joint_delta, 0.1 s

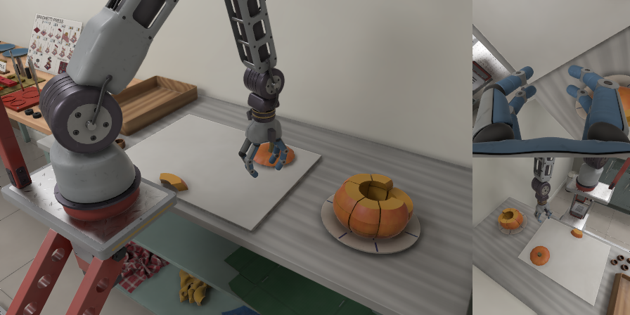R joints 22 37 127 -1 15 9, 594 -164 145, 2 -1 -100, 86 -51 2, 54, tips 18 -35 146, 18 35 146, -18 35 146, -18 -35 146. Torso joints 552. Base. Camera -193 -627 751, 69 49 -54, 57 -82 -2

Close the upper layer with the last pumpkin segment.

R442489563521438483501t500499500i500500500m500500500r500499500 B500500500
